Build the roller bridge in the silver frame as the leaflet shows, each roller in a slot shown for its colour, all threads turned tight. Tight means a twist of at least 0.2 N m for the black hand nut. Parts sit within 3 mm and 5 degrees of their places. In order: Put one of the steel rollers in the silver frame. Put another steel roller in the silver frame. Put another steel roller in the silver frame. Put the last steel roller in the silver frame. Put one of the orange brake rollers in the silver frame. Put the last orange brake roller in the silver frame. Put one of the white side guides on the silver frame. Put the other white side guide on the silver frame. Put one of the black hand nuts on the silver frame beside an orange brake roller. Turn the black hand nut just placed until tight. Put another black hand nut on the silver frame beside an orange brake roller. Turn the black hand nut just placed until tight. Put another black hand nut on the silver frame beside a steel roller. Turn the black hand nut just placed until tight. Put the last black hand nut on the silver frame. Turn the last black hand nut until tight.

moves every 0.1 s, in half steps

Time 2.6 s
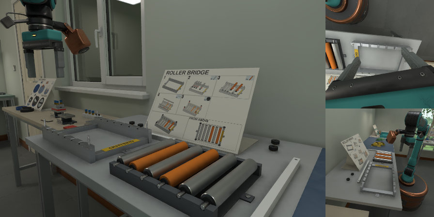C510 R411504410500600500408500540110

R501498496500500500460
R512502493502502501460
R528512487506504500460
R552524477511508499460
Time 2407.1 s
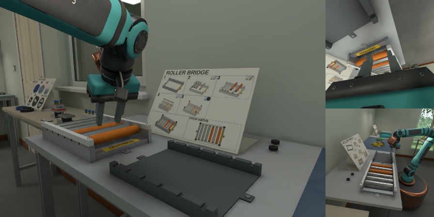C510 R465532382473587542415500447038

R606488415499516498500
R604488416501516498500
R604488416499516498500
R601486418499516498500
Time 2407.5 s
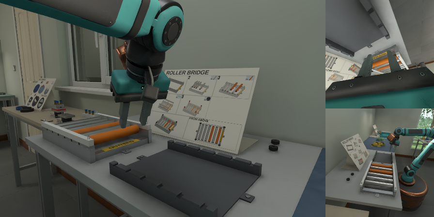C510 R482530368477586545411500455038

R599488419498516499500
R598488421498516499500
R600488422498514499500
R600488422499514498500
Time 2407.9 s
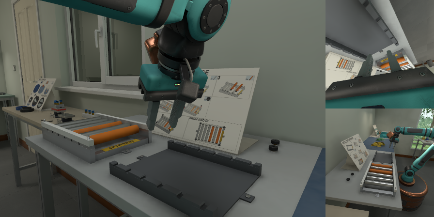C510 R499528354481586547407500463038

R604488423499516498500
R611490427499518498500
R620492433498520499500
R630498449500522500500
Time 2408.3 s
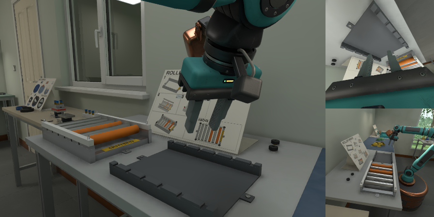C510 R518526342486586549404500473038

R635502470500524500500
R637510498500524500500
R633514528498526499500
R625522557498526499500
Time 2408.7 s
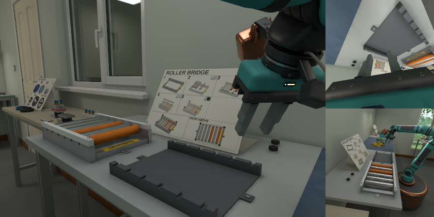C510 R541528343493586551401499487038

R611524580501524498500
R595528599501522498500
R584528608502522499500
R577530614502520499500
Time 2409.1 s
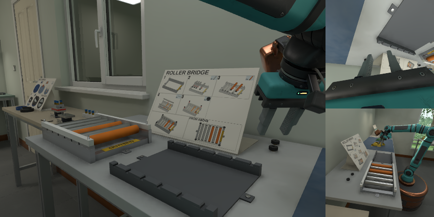C510 R557533359500586551400499501038

R572530615502520499500
R570530617502520499500
R569528618502520499500
R571528619502518499500
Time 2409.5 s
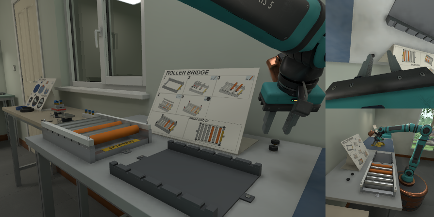C510 R570538379505586551401499512038

R569530618502518499500
R569530618502518499500
R564532613502518499500
R556534600502516499500
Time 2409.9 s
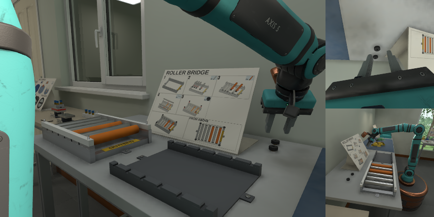C510 R581544398511586550403499522038

R542538580501512498500
R526538555
R514532533
R504520516502502499500
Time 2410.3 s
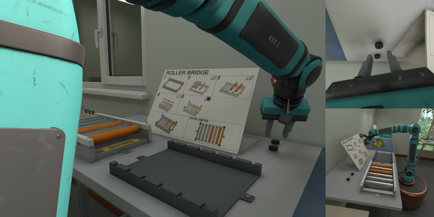C510 R586550408513586550404499526038

hold
hold
hold
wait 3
R496498501
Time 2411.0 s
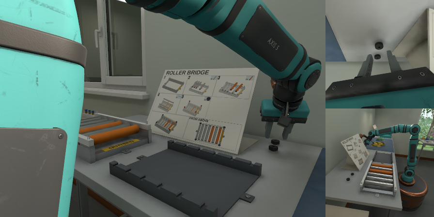C510 R586551408514585551404500527038

hold
hold
hold
R499514504
R501530511
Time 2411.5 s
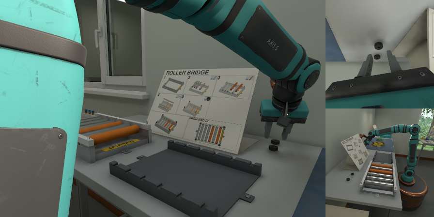C510 R586552408514585551404500527038

R503542513
R503540513
R499534510
R499528510
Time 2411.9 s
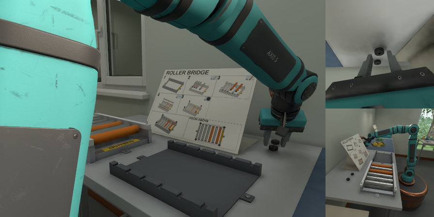C510 R587559411514585551404499527038

R498520506
hold
hold
hold
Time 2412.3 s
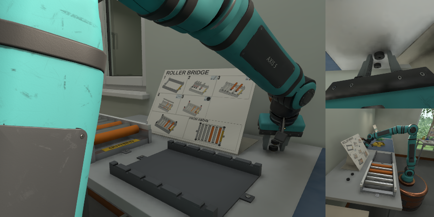C510 R587562412514585551404499527038

R498496499
R498496499500500500462
hold
hold
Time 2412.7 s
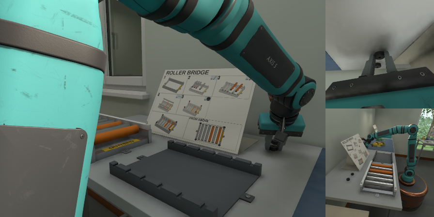C510 R587562412514585551404499527025

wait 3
R495478495
R493458488
R482442466
R470440444
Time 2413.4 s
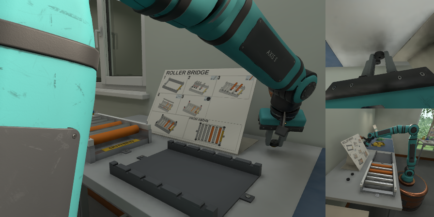C510 R586557410514585551404499527025

R454442417
R446442400
R441442390
R441444389
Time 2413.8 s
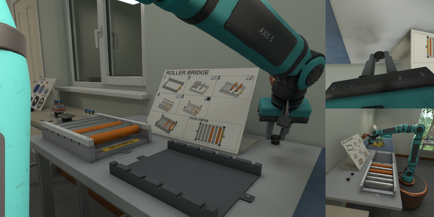C510 R578547394514585551404500527025

R440446386498500499500
R442446387
R440446386
R439444388
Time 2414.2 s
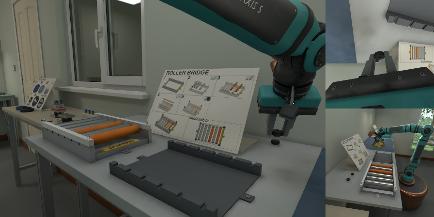C510 R568538375514585551404500527025

R439444388
R439444388
R440446386
R437446389
